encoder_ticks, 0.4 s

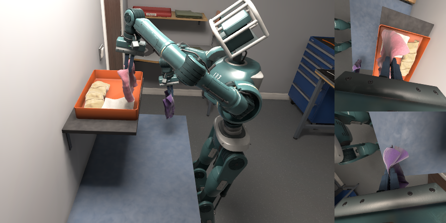R joints 80 54 -79 128 -82 99 -16, 309 -189 301, -21 0 -98, 98 0 -21, 3. L joints 129 20 -98 64 -66 105 -44, 516 130 600, 15 1 -99, 99 1 15, 6. Torso joints 492. Base. Camera 389 1068 1028, -4 -83 -56, -100 1 6
2953,2665,1152,3502,1121,3175,1871,3,3511,2281,935,2780,1296,3244,1542,6,492,0,0,2048

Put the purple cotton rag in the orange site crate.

2953,2665,1152,3503,1120,3174,1871,2,3489,2274,929,2766,1281,3227,1530,5,492,0,0,2048
